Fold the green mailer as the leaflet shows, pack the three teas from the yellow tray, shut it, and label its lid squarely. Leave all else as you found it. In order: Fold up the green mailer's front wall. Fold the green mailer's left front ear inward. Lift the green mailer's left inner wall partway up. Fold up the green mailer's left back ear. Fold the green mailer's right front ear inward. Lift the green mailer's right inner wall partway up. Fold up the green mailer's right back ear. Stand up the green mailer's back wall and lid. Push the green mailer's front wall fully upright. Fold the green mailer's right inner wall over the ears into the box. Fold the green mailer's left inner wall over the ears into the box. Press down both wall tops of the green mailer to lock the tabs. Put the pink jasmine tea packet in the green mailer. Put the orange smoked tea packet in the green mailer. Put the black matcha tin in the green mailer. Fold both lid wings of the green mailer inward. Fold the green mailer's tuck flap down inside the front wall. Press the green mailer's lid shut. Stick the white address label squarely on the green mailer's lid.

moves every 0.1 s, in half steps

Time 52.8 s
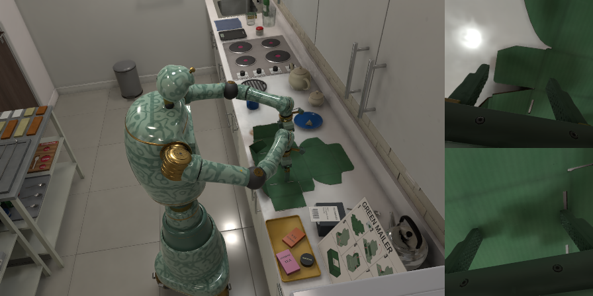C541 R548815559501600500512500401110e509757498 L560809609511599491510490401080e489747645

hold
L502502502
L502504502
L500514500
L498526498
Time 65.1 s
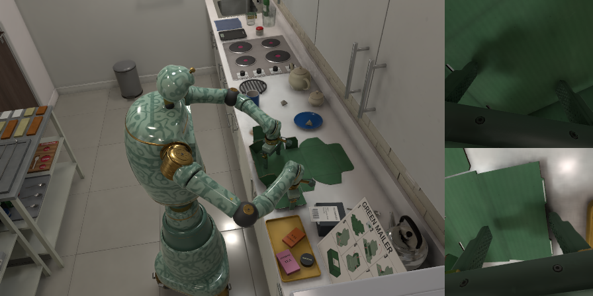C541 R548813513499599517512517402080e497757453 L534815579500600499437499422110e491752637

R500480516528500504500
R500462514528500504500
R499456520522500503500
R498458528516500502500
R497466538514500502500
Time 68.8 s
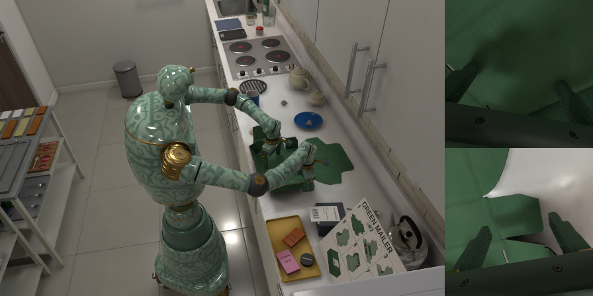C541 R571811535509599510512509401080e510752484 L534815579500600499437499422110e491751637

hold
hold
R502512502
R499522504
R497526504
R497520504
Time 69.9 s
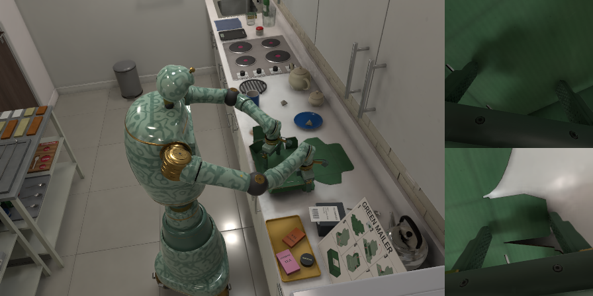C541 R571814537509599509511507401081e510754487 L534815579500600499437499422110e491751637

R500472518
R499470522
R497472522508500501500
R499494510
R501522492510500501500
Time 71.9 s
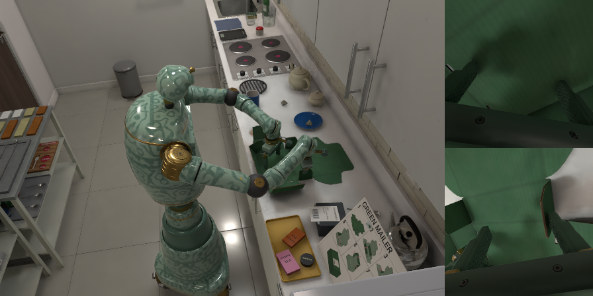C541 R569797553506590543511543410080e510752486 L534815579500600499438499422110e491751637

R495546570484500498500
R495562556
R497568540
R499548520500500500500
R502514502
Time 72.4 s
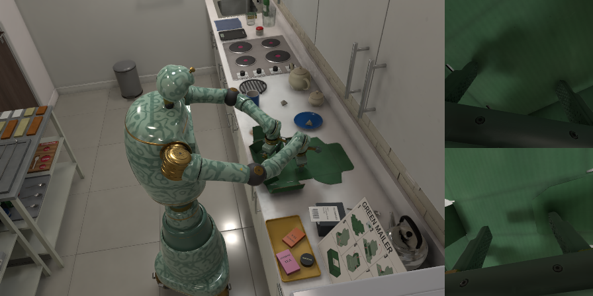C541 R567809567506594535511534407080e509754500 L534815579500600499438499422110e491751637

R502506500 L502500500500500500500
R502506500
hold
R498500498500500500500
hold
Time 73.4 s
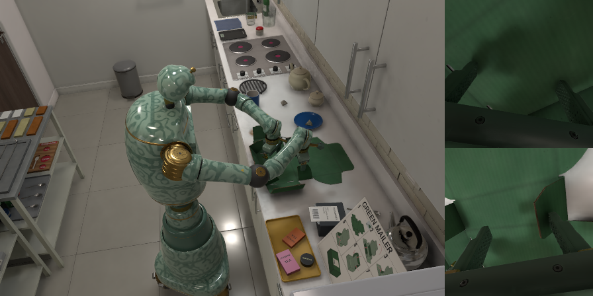C541 R568799558508596527511527404080e511750493 L535814579500600499438499422110e491751637

R519458434482500498500
R521458477
R516470500
hold
hold
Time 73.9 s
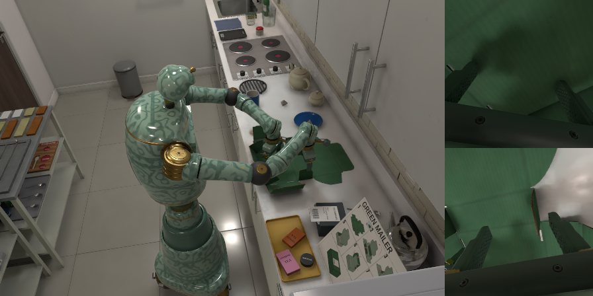C541 R572791550509598520512519403080e513744491 L535814579500600499438499422110e491751637

hold
hold
hold
R496498499
hold
hold
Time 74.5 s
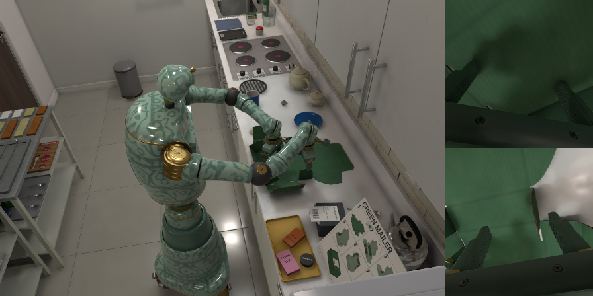C541 R572791550509598520512519403080e513744491 L535814579500600499438499422110e491751637

hold
R521502493491500491460
R542506485483500480460
R555516483479502475460
R552530485481502475460
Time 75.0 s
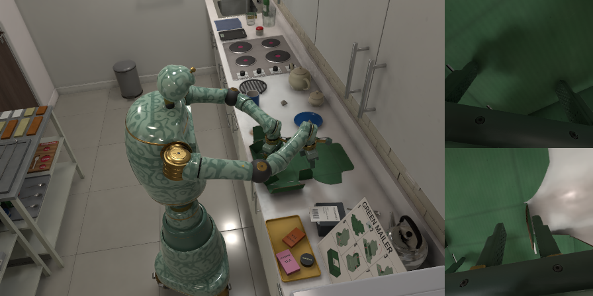C541 R577792548517598512513510401038e513743495 L535814579500600499438499422110e491751637

R540548489486500482462
R523564497491500489500
R510562501
R502546502
R482510500
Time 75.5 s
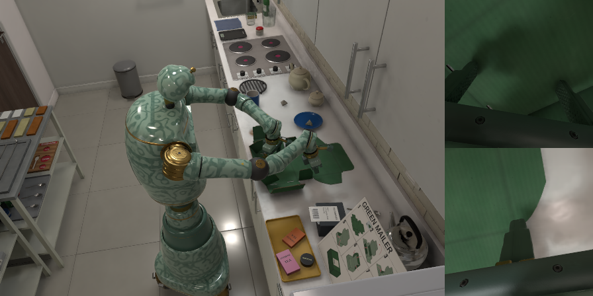C541 R585807546527596504513500401000e512748501 L535814579500600499438499422110e491751637

R460478497
R448460493500500498500e503498432
R446458493500500498500
R442464494501500496500 L500502500
R438472496501500496500
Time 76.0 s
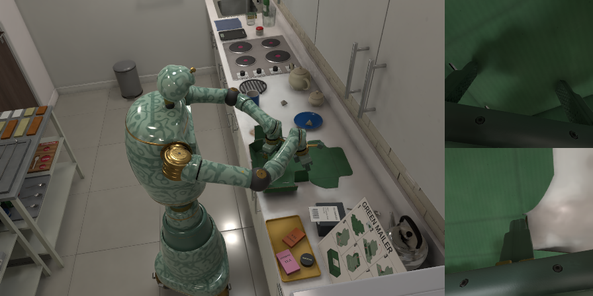C541 R573798545531595504513500401000e512748486 L535814579500600499438499422110e491751637

R434486495501500494500
R434496493501500494500
R437508492501500492500
R441514492501500492500
R462512495
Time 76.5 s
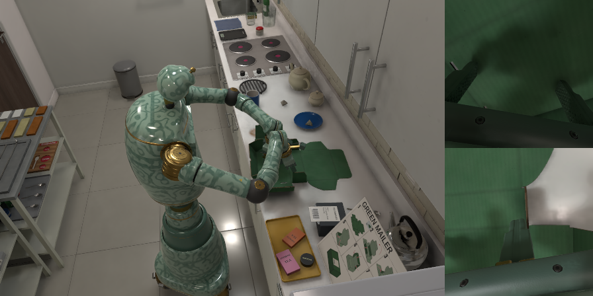C541 R557798544538593505513500401000e509751474 L535815579500600499438499422110e491751637

hold
hold
hold
hold
hold
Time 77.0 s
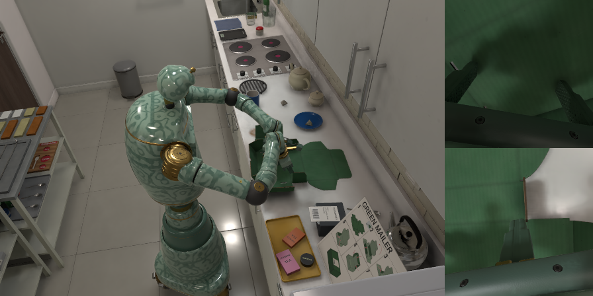C541 R555799543538593505513500401000e508751473 L535815579500600499438499422110e491751637

R500480502 L496482501500506500500
R501460504 L494466501500512500500
R513458506499500504500 L490468503500518500500
R526470505499500508500 L488488502500520500500
R538486503498500512500 L492510503500514500500
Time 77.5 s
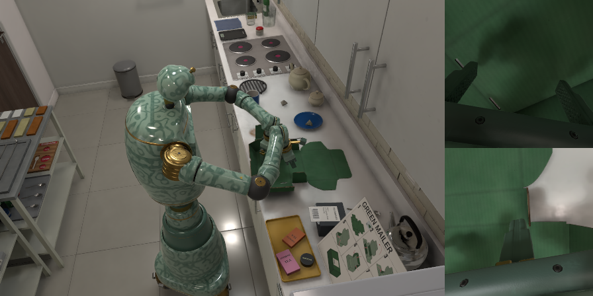C541 R559791544534594504513500401000e510747476 L533810579500600499428499431110e491749639

R544494502498500514500 L498522500500504500500
R546500502498500514500 L506516499500494500500
R546500504498500514500 L510506499500488500500
R546500504498500514500 L512500500500486500500
R546500504498500512500 L514498500500484500500
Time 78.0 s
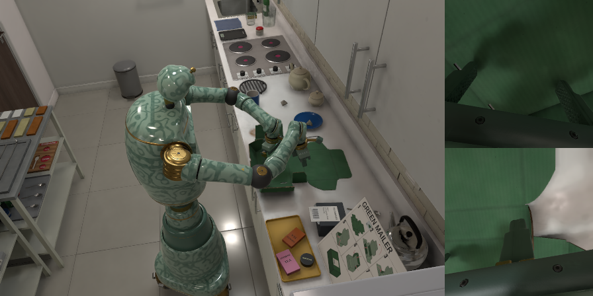C541 R571791545521598503513500401000e513744487 L535813579499600499433499426110e491751638

R546500504498500512500 L514498498500484500500
R542500504498500512500 L514498498500486500500
R526500501
L502498500500496498500
hold
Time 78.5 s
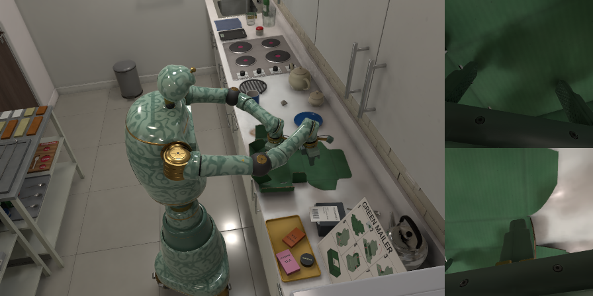C541 R578792546514599502513500401000e514740499 L537813579500600499440499420110e492750636

hold
R506500499501500496500 L484502502500516500500
R514500500501500490500 L469504502500528500500
R516500500502500488500 L470512500500526500500
R516500500502500488500 L484518498500514500500
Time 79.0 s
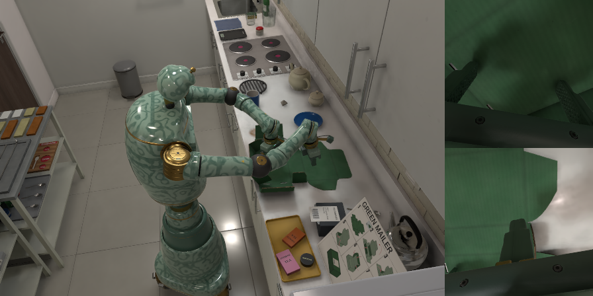C541 R580792546520598503513500401000e514741498 L532814579500600499428499430110e490751639

R516502500502500488500 L502514498500498502500
R518502500502500488500 L516510500500484502500
R518502498502500488500 L522510501500476500500
R518502500502500488500 L522508501500476500500
R512502500501500492500 L516508500
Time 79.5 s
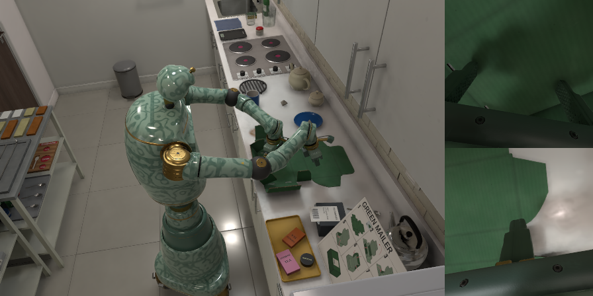C541 R585792546530595504513500401000e513742496 L536815578499600499439499421110e491751636

L508508501500494500500
hold
hold
R493520495499506504500 L502516500
R487540488499512508500 L502524500
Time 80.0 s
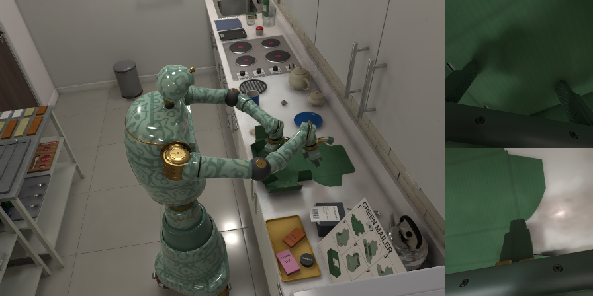C541 R584795545529596503510500401000e513743496 L537815578499600499439499421110e492751635

R491556491499510506500
R502558498 L500526500500498500500
R506554503
R504538503
R484508500
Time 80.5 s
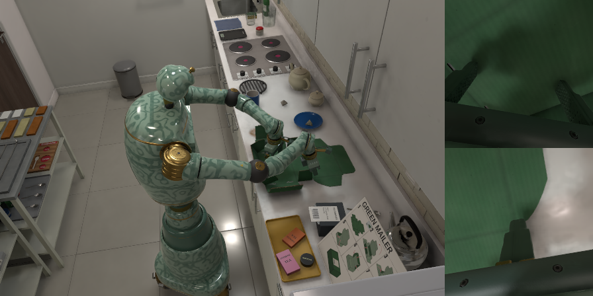C541 R583807544528596502507500400000e512748499 L537815578500600499439499421110e492751635

R466478497
R452462496500500498500e502492438
R446462497
R442468498500500498500 L502526502
R437478500500500498500
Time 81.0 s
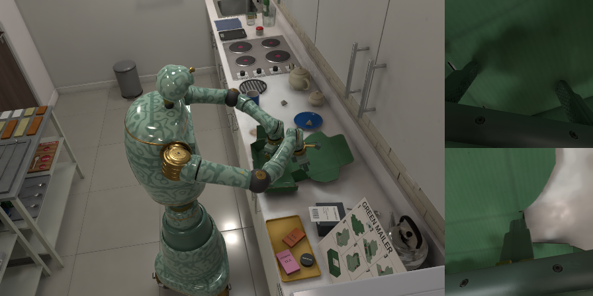C541 R571797543532595502507500400000e512747485 L537815578499600499438499421110e492751635

R434490499501500496500
R432504499501500496500
R432520499501500496500
R438530498500500498500
R462530497
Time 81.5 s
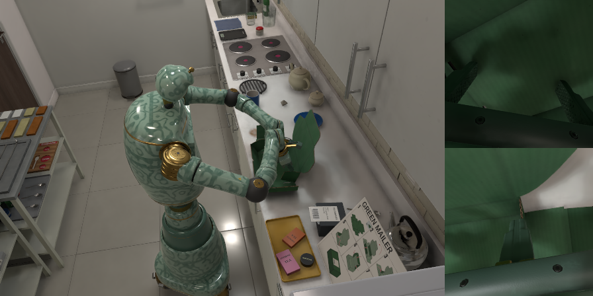C541 R554796543539592502506500400000e509748474 L537815578500600499438499421110e491751635

hold
R504520499500500502500
hold
hold
R498518500
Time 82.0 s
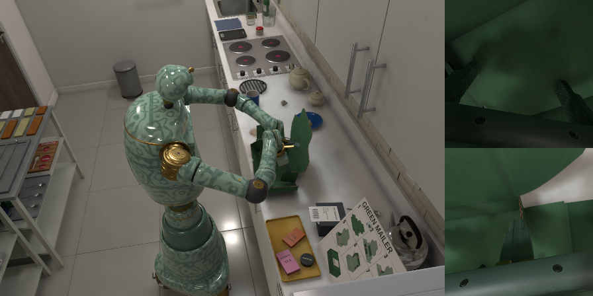C541 R553796543539592502506500400000e509749473 L537815578500600498438499421110e491751635

R488520498
R484522498
R486522498
R494520499
R502514500500500502500
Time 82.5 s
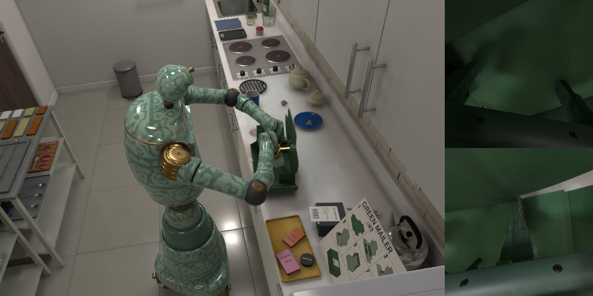C541 R548798543538592502507500400000e508750472 L537815578500600499438499421110e491751635

hold
hold
L499480504500504500500
L496436503500512500500
R504510499 L491400505500520498500
L483396508501524494500
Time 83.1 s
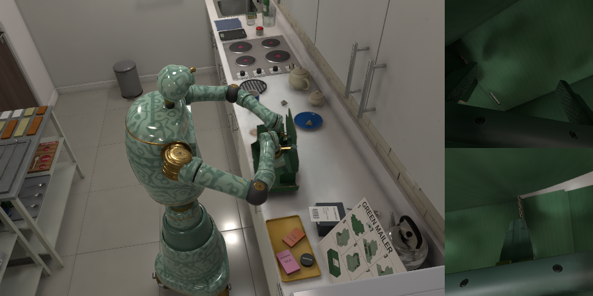C541 R549799543538593502507500400000e509750472 L536806579500600499433499425110e492745639

L478414515503528490500
L473438523504532488500
L470458526504534486500
L472470529504534484500
L472478527504534484500
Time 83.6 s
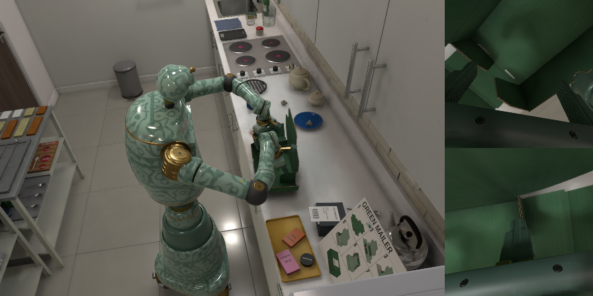C541 R549798543538592503507500400000e508750472 L528788585513599500415511449110e489738650

L474482527506534485500
L476490529508534487500
L478496529510534487500
L480498528510534487500e471518534
L482498528510534487500
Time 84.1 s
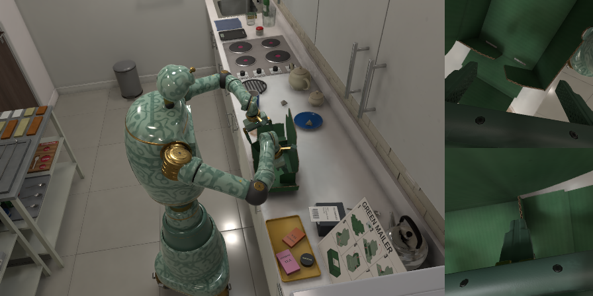C541 R549798543538592503507500400000e508750472 L522786593526597500406526479110e482739660

L480502528510532487500
L482502526510530487500
L488500517505520491500
hold
hold
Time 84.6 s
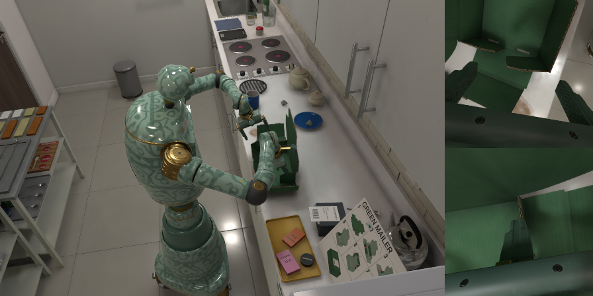C541 R549798543538592503507500400000e508750472 L519786598535594499406535500110e475742667

hold
hold
hold
L502502498
hold
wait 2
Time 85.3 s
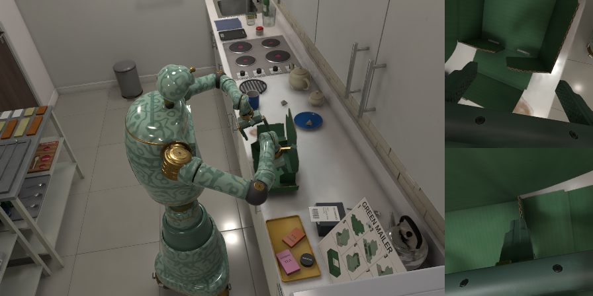C541 R549798543538592503507500400000e508750472 L519786598535594499406535500110e475742666

R500516498 L504538501
R500520498 L512572500500500502500
L532568500501500506500
L554538501501500510500
L554518501500500518500
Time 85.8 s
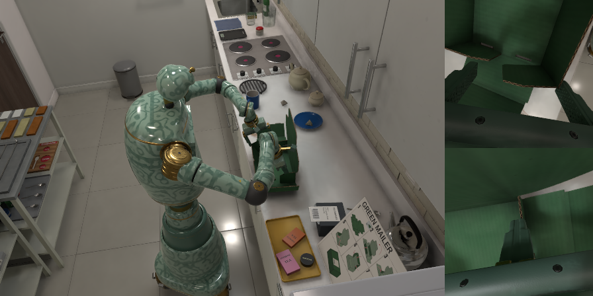C541 R549799543539592502507500400000e508750472 L523797598532595500405532500110e476749663

L538514501499500526500
L520518501500500530500
L510522499500498528500
L506516499500498518500
L502512500499500508500
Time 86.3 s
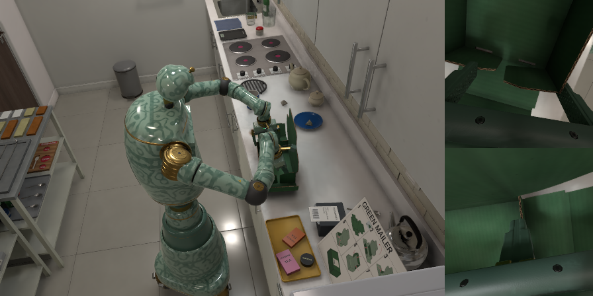C541 R549799543539592503507500400000e508750472 L531800598510600499400510500110e482747656

hold
hold
R500504498 L504518501501500504489
R499486496 L508524501
R490454481501502506500
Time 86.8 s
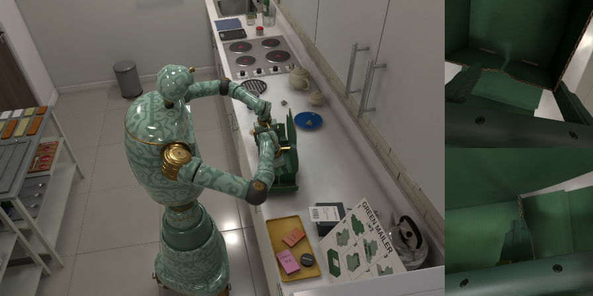C541 R549798543538592502507500400000e509750472 L531800598511599499401511500099e482747656

R483426463505504509500
R480436435508506517500 L498524502
R482462409509508523500
R486482393511508526500
R491490390510506528500
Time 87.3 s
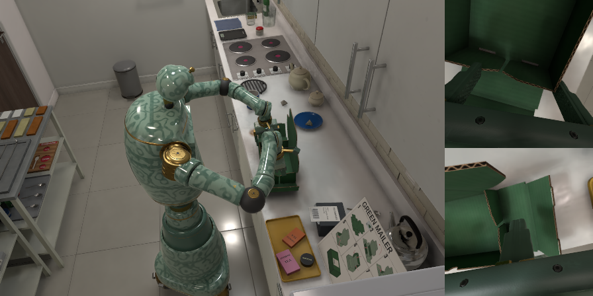C541 R543785525525597508501508400000e503741454 L532800597511599499401511500099e482747656

R499500389510502530500
R506506398510498528500
R507506434506498517500
L498524502
L498524502499500508500
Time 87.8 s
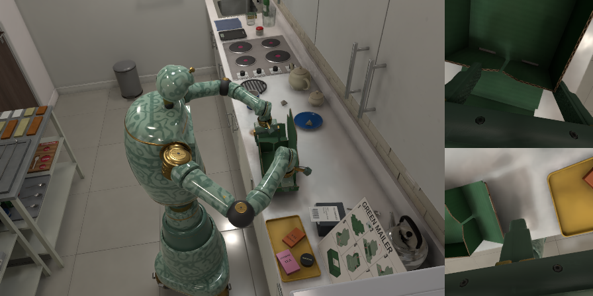C541 R543785504508599514499514401000e494739441 L532800597511599499401511500099e482747656

hold
hold
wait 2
R504502501
R506502501
hold
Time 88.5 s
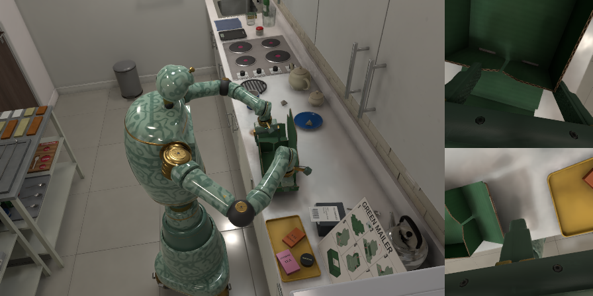C541 R543785505508599514499514401000e494739441 L532800597511599499401511500099e482747656

R506502501
hold
hold
R504502501500500500540
R504502501500500500540
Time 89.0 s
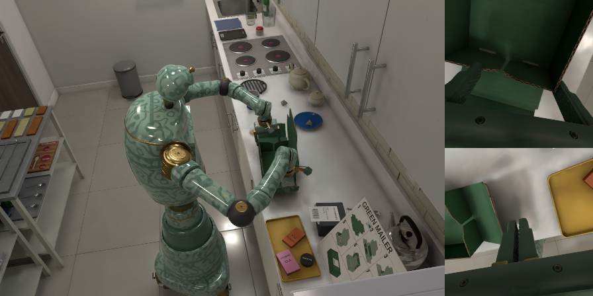C541 R544785505508599514499514401019e494739441 L532800597511599499401511500099e482747656

R502502500500500502540
hold
R504514501
R508548499502500500500
R509566507508500499500
